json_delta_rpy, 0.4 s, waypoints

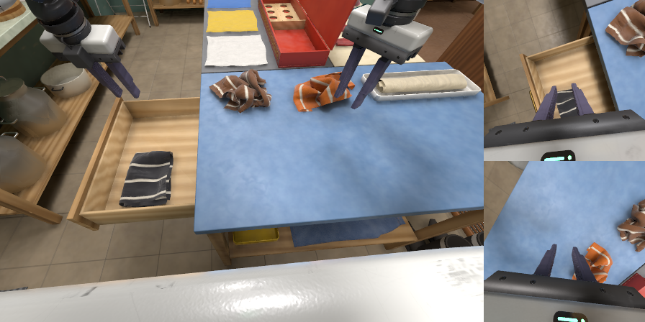R 514 -298 937, 0 0 -100, 86 51 0, 40. L 612 259 917, 24 -5 -97, -17 -99 1, 38. Base. Head -5 56. Camera 141 -6 1249, 56 -5 -83, -9 -100 0

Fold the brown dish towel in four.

{"right": {"position": {"x": 0.0, "y": 0.0, "z": -0.1}, "rotation": {"roll": 0.1, "pitch": 0.0, "yaw": 0.0}}, "left": {"position": {"x": 50.6, "y": -77.9, "z": -4.9}, "rotation": {"roll": -1.4, "pitch": -6.3, "yaw": -1.8}}}
